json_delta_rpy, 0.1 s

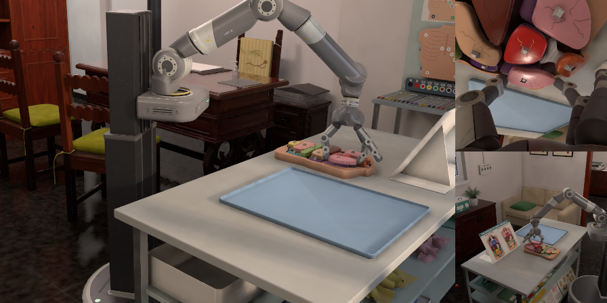R 681 15 883, -3 -24 -97, 99 -12 0, 92, tips 0 -59 176, 30 121 160, 0 56 178, -30 120 161. Base. Camera 596 -1759 1450, -17 93 -31, 98 19 4

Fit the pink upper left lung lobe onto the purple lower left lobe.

{"arm": {"position": {"x": -0.2, "y": 0.0, "z": -2.5}, "grip": 0.50}}
